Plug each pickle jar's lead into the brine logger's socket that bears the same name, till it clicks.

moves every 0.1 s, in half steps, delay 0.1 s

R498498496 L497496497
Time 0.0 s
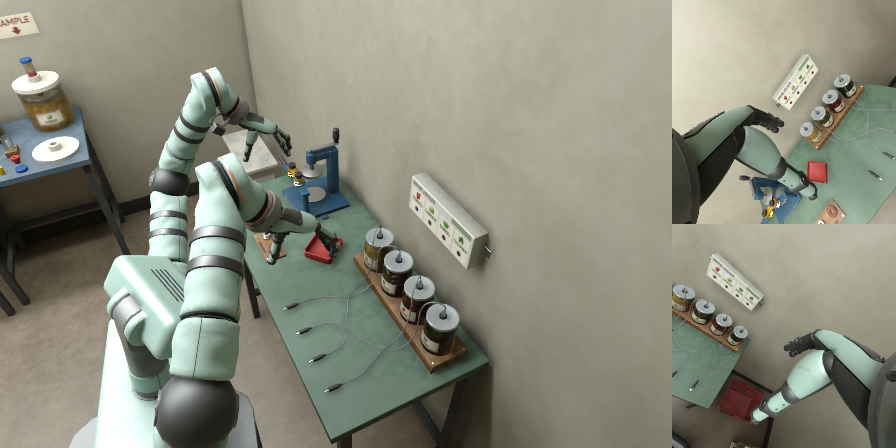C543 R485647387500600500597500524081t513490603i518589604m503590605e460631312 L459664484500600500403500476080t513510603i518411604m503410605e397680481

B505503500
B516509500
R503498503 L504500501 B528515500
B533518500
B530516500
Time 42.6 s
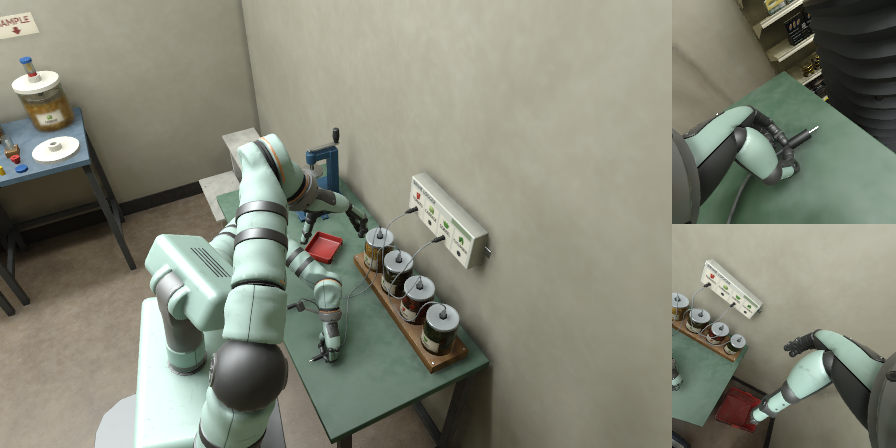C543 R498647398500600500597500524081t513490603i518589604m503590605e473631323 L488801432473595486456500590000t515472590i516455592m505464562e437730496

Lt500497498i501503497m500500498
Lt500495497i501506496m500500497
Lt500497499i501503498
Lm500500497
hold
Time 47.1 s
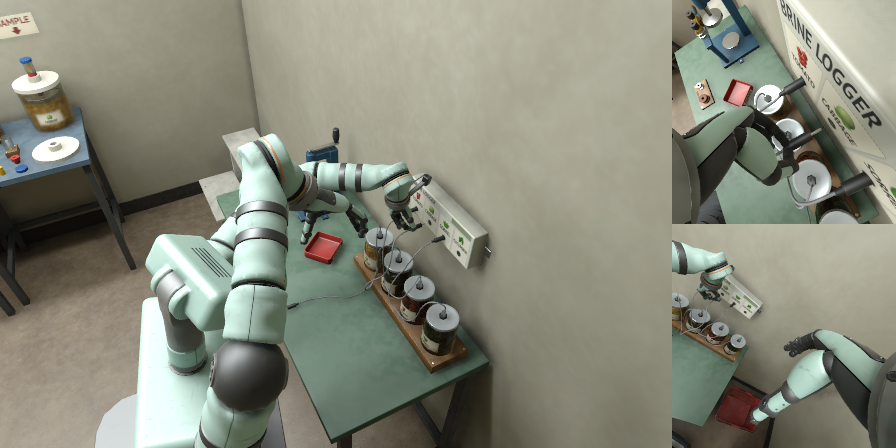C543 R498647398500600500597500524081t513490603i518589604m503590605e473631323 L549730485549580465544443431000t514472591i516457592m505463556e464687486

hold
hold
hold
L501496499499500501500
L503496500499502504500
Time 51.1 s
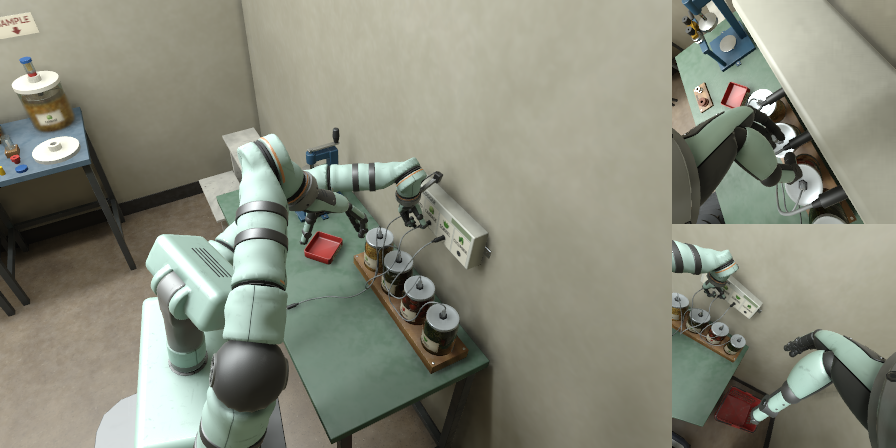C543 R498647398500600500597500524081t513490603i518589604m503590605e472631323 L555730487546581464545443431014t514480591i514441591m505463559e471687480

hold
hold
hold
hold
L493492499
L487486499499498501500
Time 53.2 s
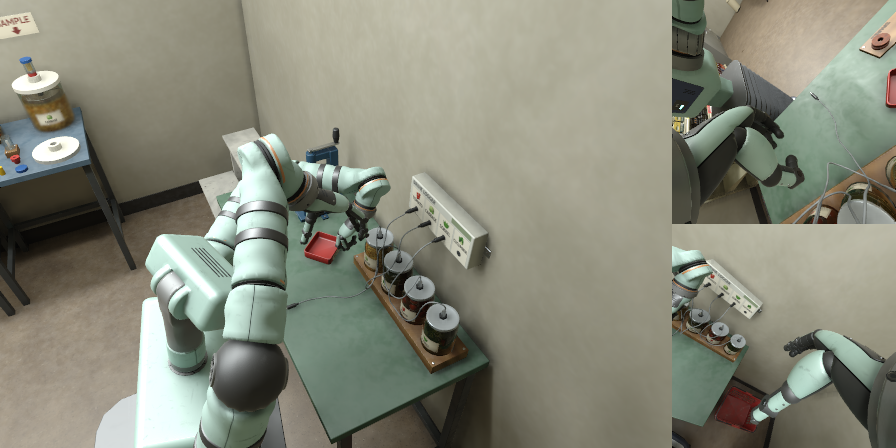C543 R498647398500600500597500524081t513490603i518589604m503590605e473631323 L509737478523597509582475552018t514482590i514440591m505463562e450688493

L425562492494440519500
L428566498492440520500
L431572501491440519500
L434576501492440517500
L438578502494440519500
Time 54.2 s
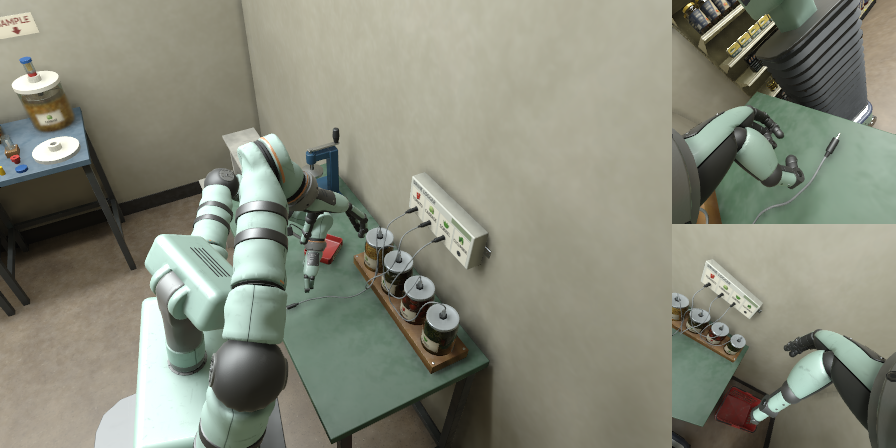C543 R498647398500600500597500524081t513490603i518589604m503590605e473631323 L474779479479598498488500599018t514482590i514440591m505463562e422698500

L477558498498458511500
L484542496497468509500
L490526496497478506500
L494512497500488503500
L497504497
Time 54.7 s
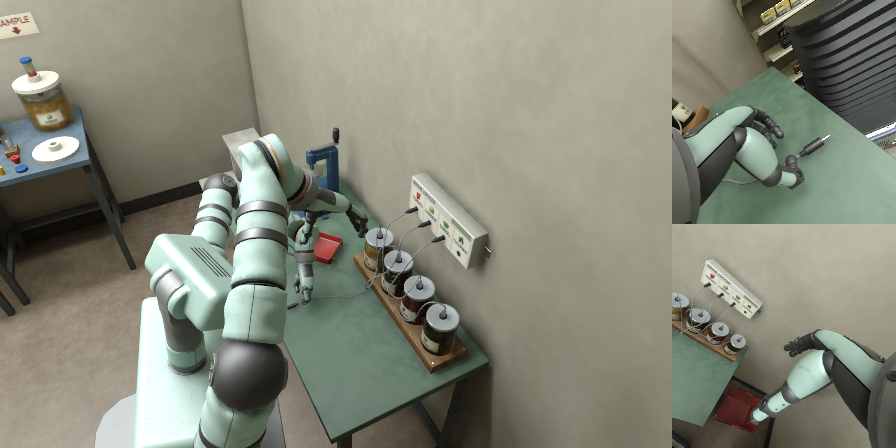C543 R498647398500600500597500524081t513490603i518589604m503590605e473631323 L469793479472595486457500590018t514482590i514440591m505463562e421703500

L499500499500498500500
hold
hold
L496506496t500497500i500502500
L490516493501502499500t500495500i500505500
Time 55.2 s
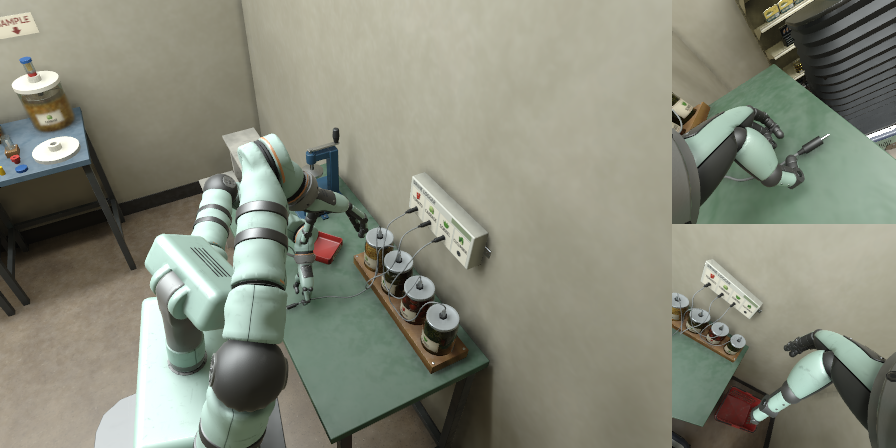C543 R498647398500600500597500524081t513490603i518589604m503590605e473631323 L469794479472595486455500589017t514482590i514440591m505463562e421703500

L488526492e509512503
L488530492i500505500e510516501
L491522495t500498500i500505500e510514501
L496510496i500505500
L497502497t501498500i501505500
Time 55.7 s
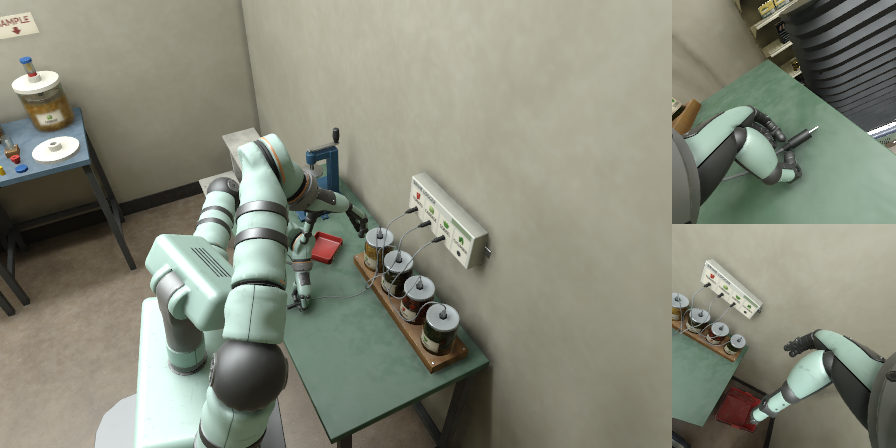C543 R498647399500600500597500524081t513490603i518589604m503590605e473632323 L467801478472595486456500590008t514476591i515447591m505463562e422706500

Lt501497500i501505500
Lt500497500i500505500
Lt500497500i500505500
Lt500497500i501505500
Lt500497500i501505500
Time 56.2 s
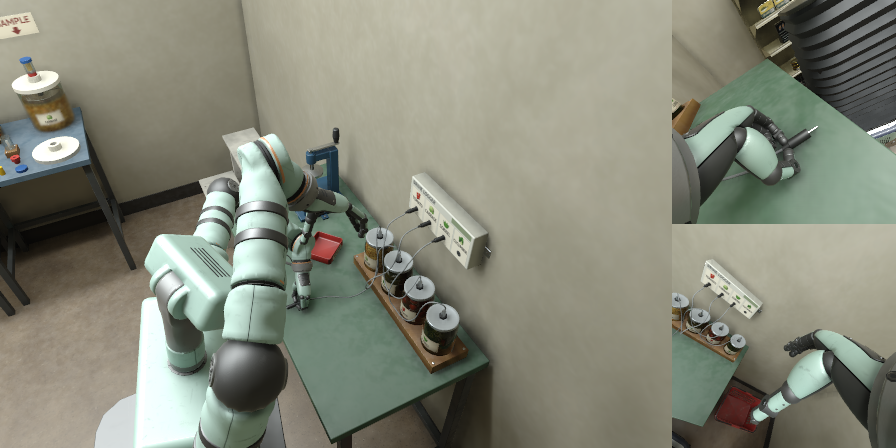C543 R498647398500600500597500524081t513490603i518589604m503590605e473631323 L466801478473595487456500590001t515473590i516454592m505464562e422706500

Lt500501500i500501500
Lt500498499i500502498
Lt500496498i500504497m500500497
Li500503498
Lt500497499i500502499
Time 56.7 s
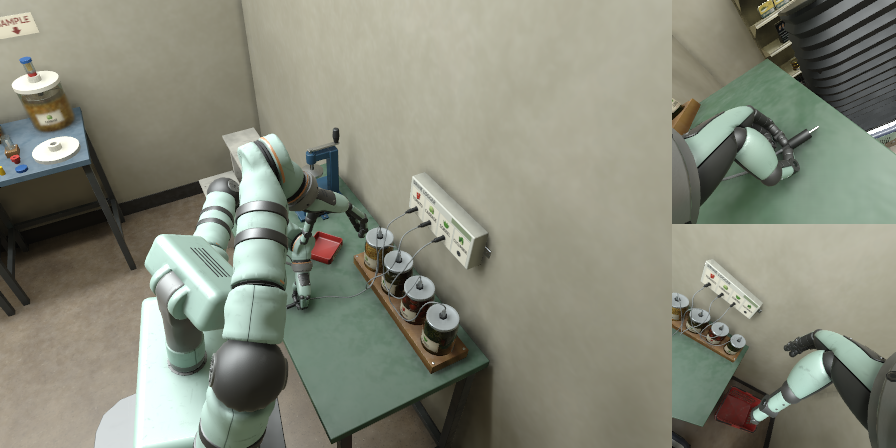C543 R498647398500600500597500524081t513490603i518589604m503590605e473631323 L466801478473595487456500590000t515472590i516456591m505463561e422706500

Lm500500497
hold
L500492497500504500500
L500484497501510499500
L500466494503522494500
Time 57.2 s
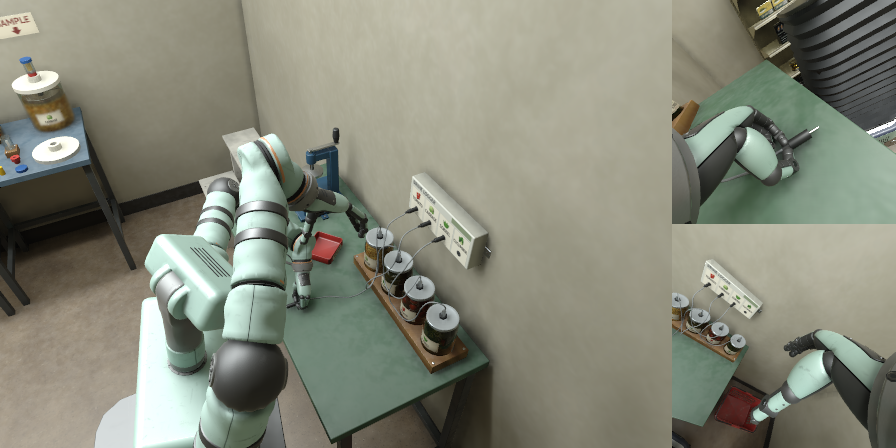C543 R498647398500600500597500524081t513490603i518589604m503590605e473631323 L466800478472595487458500591000t515472590i516456591m505463557e422706500

L503446491504534490500
L511428486505548486500
L519416480505556483500t501497499i501503499m500500499
L529412475508560483500t501496499m500499498
L537414472508562483500t501495498i501504498m500500498
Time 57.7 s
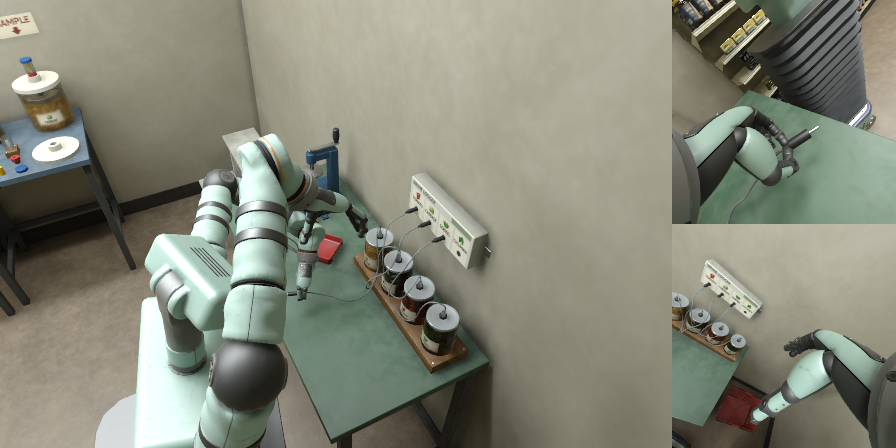C543 R498647398500600500597500524081t513490603i518589604m503590605e473631323 L470783475483599502498498600000t515472590i516456592m505463557e421699500

L543416469507560484500i501505497m500500498
L548418466505560483500t501495498m500500498
L554422463505560483500t500494497i500507496
L560424463508560483500
L565426463508558483500m500499499
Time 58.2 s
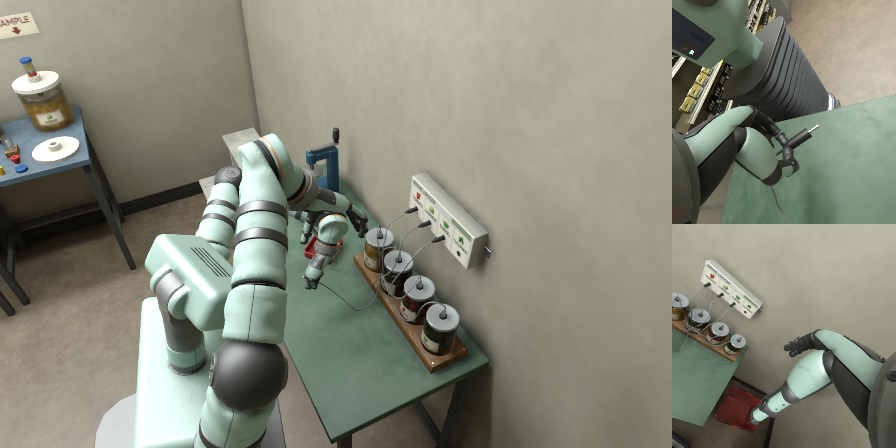C543 R498647398500600500597500524081t513490603i518589604m503590605e473631323 L485761467505599513553487584000t515471590i516457591m505463554e429696499

L570430461507558484500
L572436461508560483500
L577438462506560481500
L580442468506558481500e575472467
L583446471506558481500e571466462
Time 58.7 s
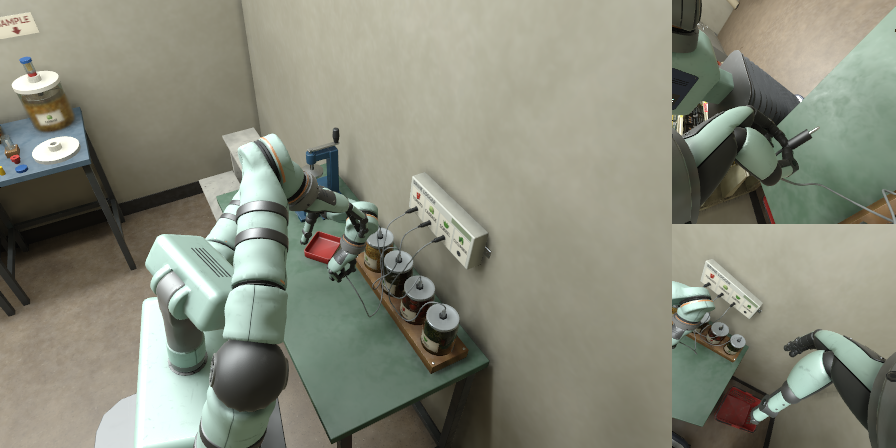C543 R498647398500600500597500524081t513490603i518589604m503590605e473631323 L506743457528596509586471541000t514471590i516457591m505462553e450694494

L584452472506560481500
L586458476508560480500
L590462483508560480500
L592468487508560480500
L590476494508560480500
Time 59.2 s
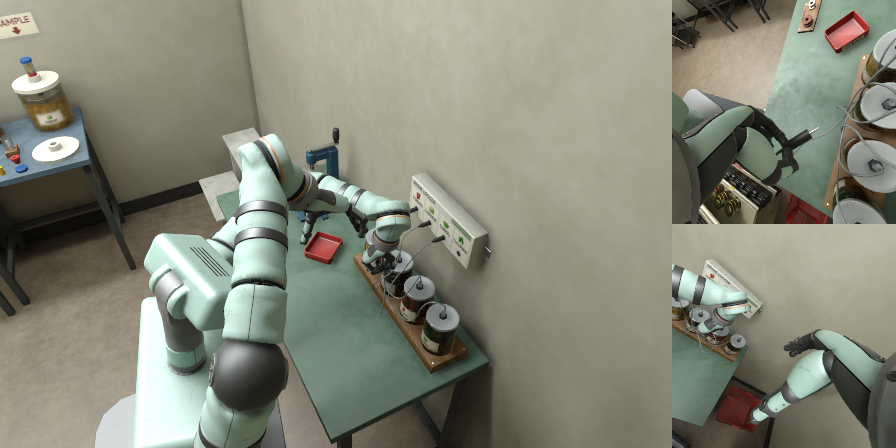C543 R498647398500600500597500524081t513490603i518589604m503590605e473631323 L532732451545589494588455487000t514471590i516457591m505462553e468685482

L589482501508560480500
L585488509506558481500
L578494513506554481500
L566500518505546483500
L552504518505538486500
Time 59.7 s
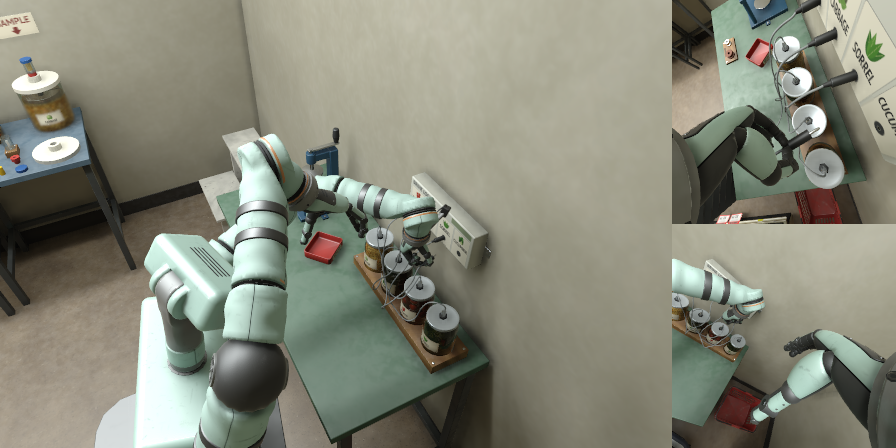C543 R498647398500600500597500524081t513490603i518589604m503590605e473631323 L555728451549583473560445442000t514471590i516457591m505462553e478682472

L537506516504528490500
L524504512503518491500
L513502507t501495498i501505497
L503500503500504497500t501497499i501503498
Li501503499m500501501
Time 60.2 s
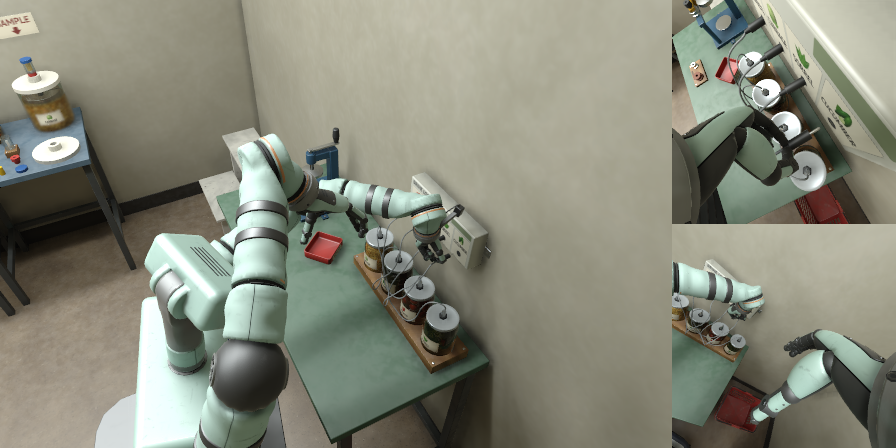C543 R498647398500600500597500524081t513490603i518589604m503590605e472631323 L564730455549580465544443431000t514471590i516457591m505462553e480685470

Lm500501502
hold
Lm500500502
hold
hold
L500496497500500503500
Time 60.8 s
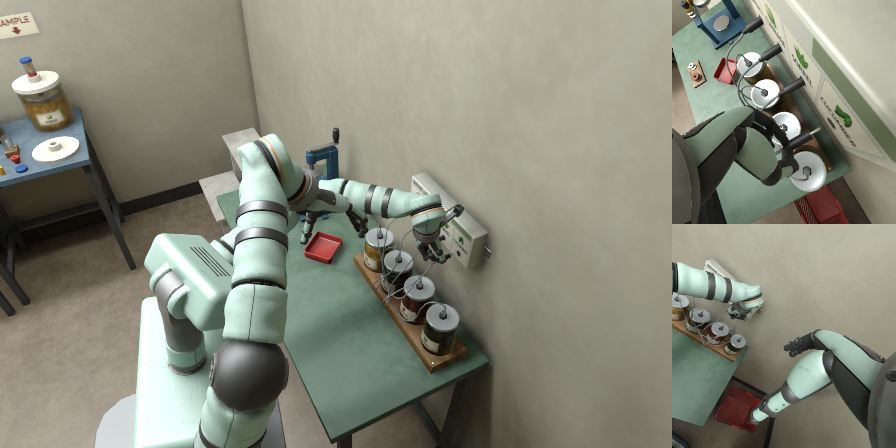C543 R498647398500600500597500524081t513490603i518589604m503590605e472631323 L563730455549580464543443431000t515471590i517456592m505463555e480685471

L501498499497500506500
L506498500495502509500
L509498503495502511500
L509498503i500504498
L510496501500500503500t500496498
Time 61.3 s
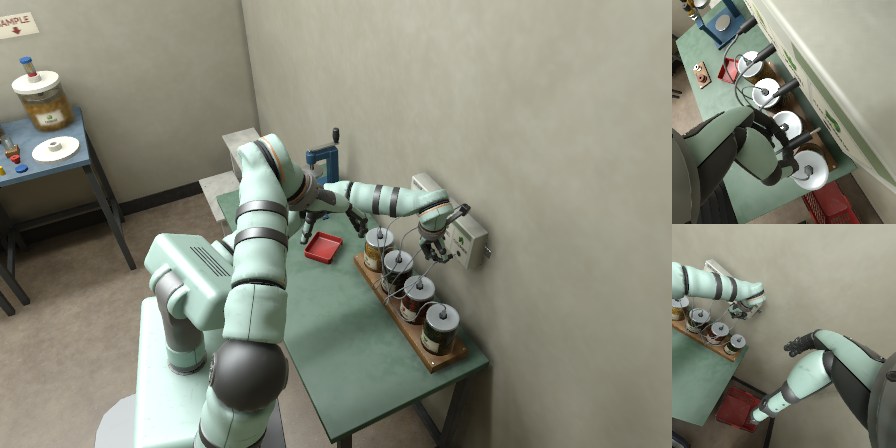C543 R498647398500600500597500524081t513490603i518589604m503590605e472631323 L565730455542582461547443432000t515471590i517456592m505463556e483685466

L510496504t500496499
L509496503
L506496503500500500500
L503496500
hold
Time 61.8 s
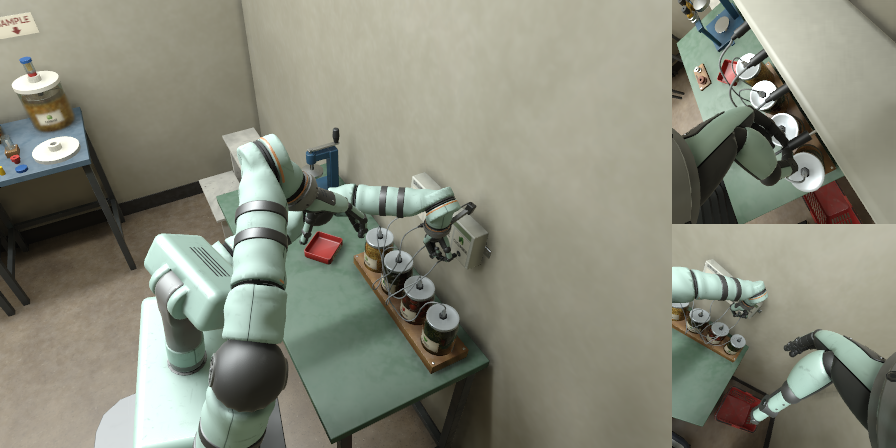C543 R498647398500600500597500524081t513490603i518589604m503590605e472631323 L568730457541582461547444432000t513471591i516456592m506463556e486686462

L501498499t502495498i501505497
Lm500500499
Lt502494497i501506496m500500498
Lt502492496i501508495
L504498501t502487494i502512492
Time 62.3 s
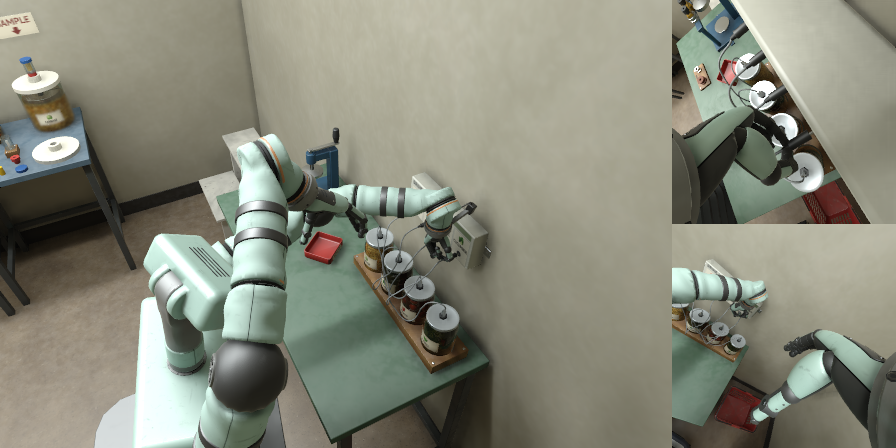C543 R498647398500600500597500524081t513490603i518589604m503590605e473631323 L568730457541582461547444432000t514471590i516456592m506463554e487686462

L511498502t503484491i503515489
L516498501
L519498504
L519500507t504486492m500499499
L517500505
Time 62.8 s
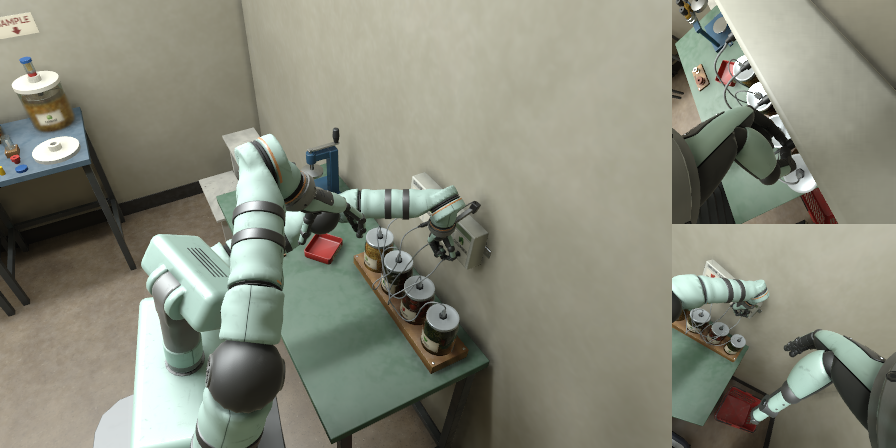C543 R497646398500600500597500524081t513490603i518589604m503590605e473631323 L571730457541582461548444433000t512468589i516456592m506463554e490687457

hold
L513502504
L507502501
L501502499
L496500499
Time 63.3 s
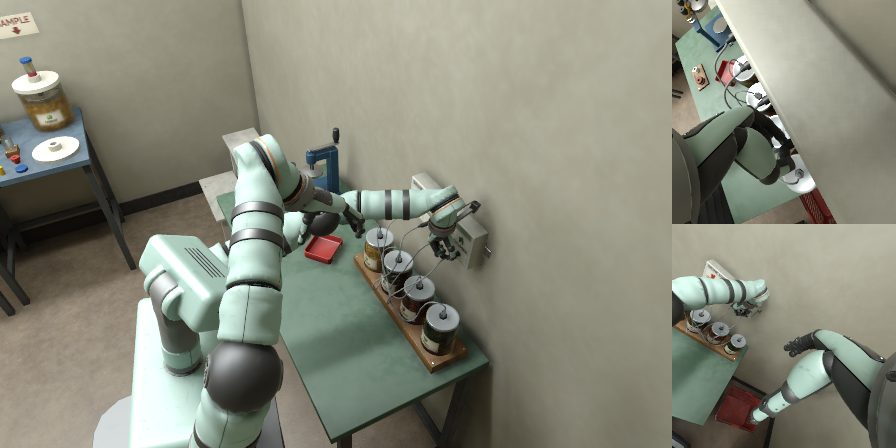C543 R497646398500600500597500524081t513490603i518589604m503590605e473631323 L571730457542582461548444433000t512468589i516455592m506462553e491688455

L491498497
L491496497
hold
hold
Lt503490495i503512492
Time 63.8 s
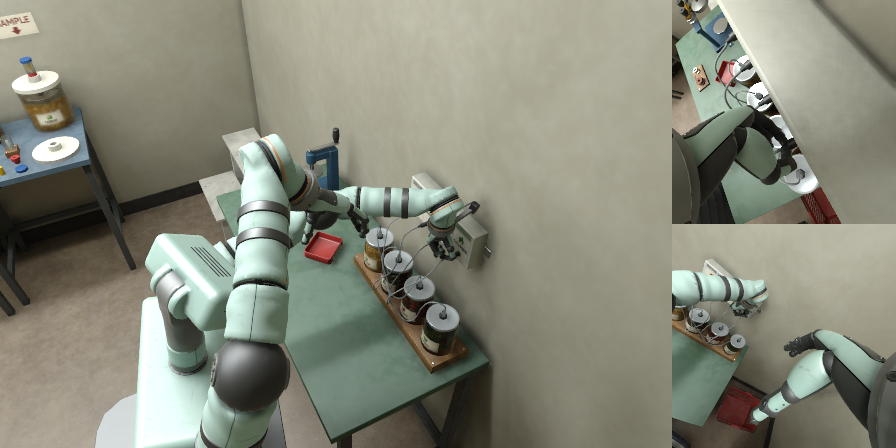C543 R499647398500600500597500524081t513490603i518589604m503590605e473631323 L570730457541582461547444432000t513469589i516456592m506462553e488686460

Lt502494497i502508495
hold
Lt501495498i501506496
Lt501502501i500497499m500501504
Lt500509501i498487500m500501507
Lt500511501i498484500m500501508
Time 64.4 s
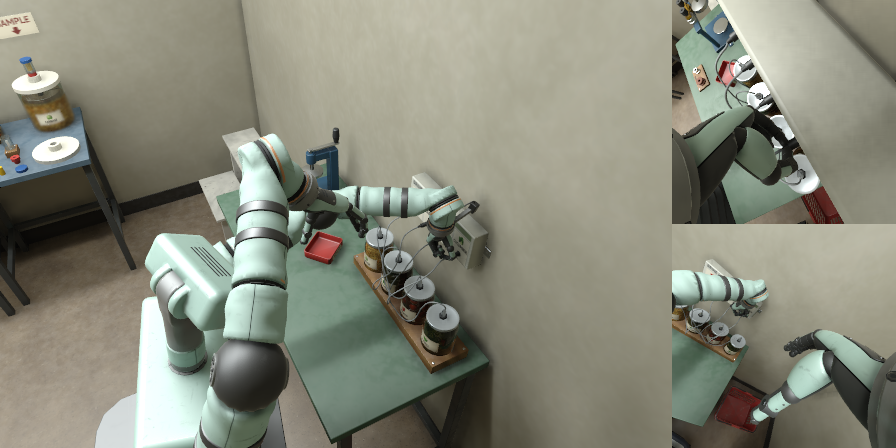C543 R498647398500600500597500524081t513490603i518589604m503590605e472631323 L570730458541582461547444432000t514471590i516454592m506463555e488686460

Lt500510500
Lt500505500m500500503
L497498497
hold
hold
hold
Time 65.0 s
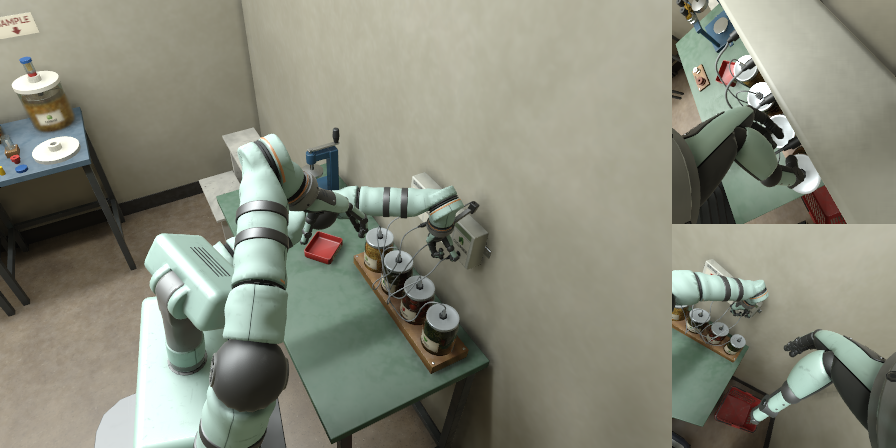C543 R498647398500600500597500524081t513490603i518589604m503590605e472631323 L570730457541582461547444432018t514482591i514440592m506463562e488686460

L496494499
L493492499
L483482501
L467468500
L450458492
L436454478
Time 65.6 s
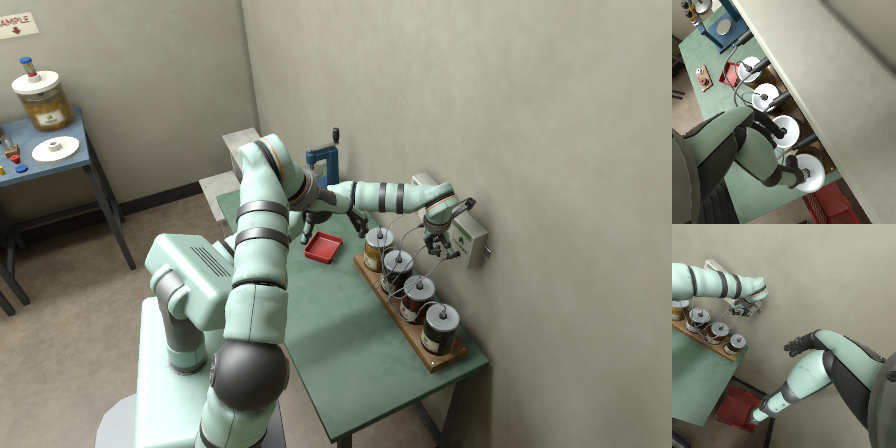C543 R498647398500600500597500524081t513490603i518589604m503590605e472631323 L566727458542582461547444432018t514482591i514440592m506463562e485684464

L427458467
L425464457
L428472451
L435478450
L451484459
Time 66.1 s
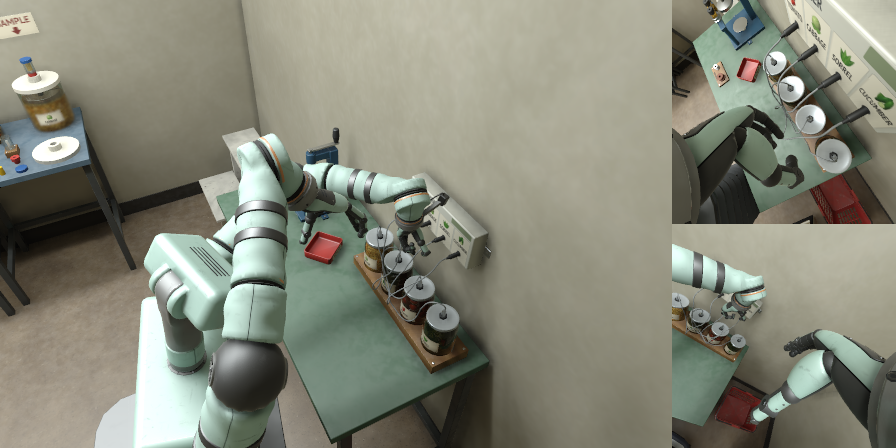C543 R498647398500600500597500524081t513490603i518589604m503590605e473631323 L548717449542582461547444432018t514482591i514440592m506463562e472676475

L469490474
L485494486
L496496493
hold
hold
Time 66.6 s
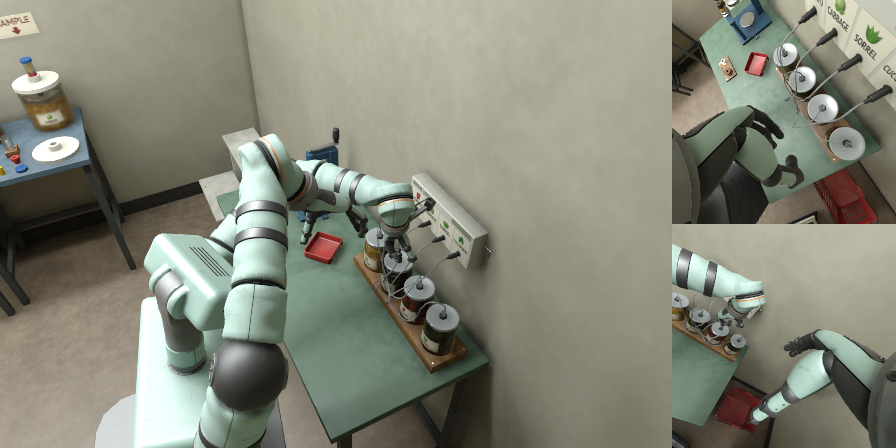C543 R498647398500600500597500524081t513490603i518589604m503590605e473631323 L540715444542582461547444432018t514482591i514440592m506463562e468674477

hold
hold
hold
hold
hold
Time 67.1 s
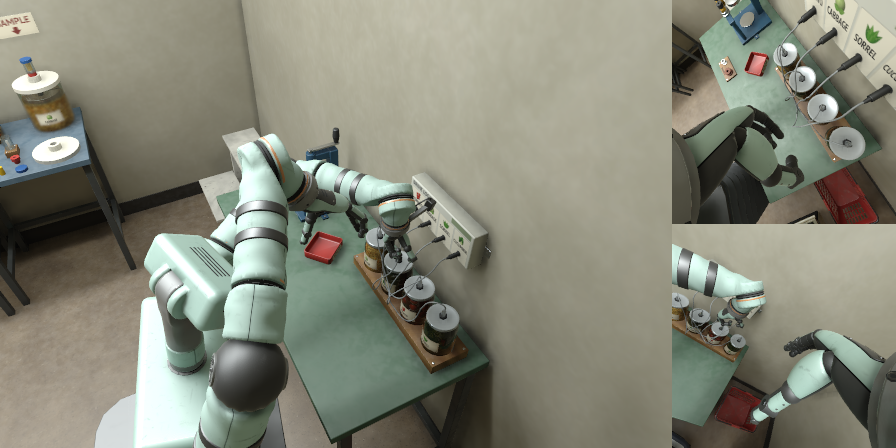C543 R498647398500600500597500524081t513490603i518589604m503590605e473631323 L540715444541582461547444432018t514482591i514440592m506463562e468674477

hold
hold
hold
hold
hold
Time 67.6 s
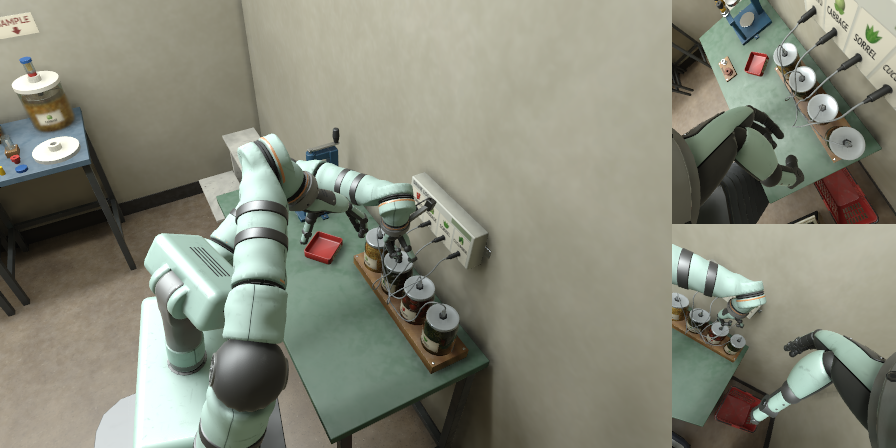C543 R498647398500600500597500524081t513490603i518589604m503590605e473631323 L540715444541582461547444432018t514482591i514440592m506463562e468674477

done
